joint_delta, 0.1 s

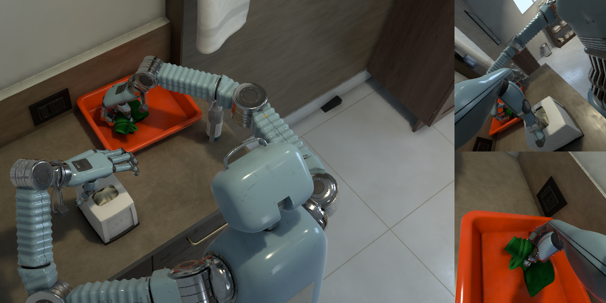R joints 96 31 -75 48 94 -59 -7, 718 -1 836, -25 -23 -94, 69 64 -34, 17, tips 12 67 128, 25 100 126, 7 100 128, -12 97 123, -28 94 107. L joints 51 69 -1 102 121 -97 -41, 449 198 1007, 0 2 -100, -1 100 2, 108, tips 16 -9 119, 24 -170 118, 7 -171 118, -12 -171 113, -28 -167 91. Torso joints 268. Camera -252 499 2315, 39 -39 -83, -60 -79 9

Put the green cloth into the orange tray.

R503498498497499496504485t506530490i498488497m499487497r500496499l500500500 L500500500500500500500499t500500499i500500500m500500500r500501500l500500500
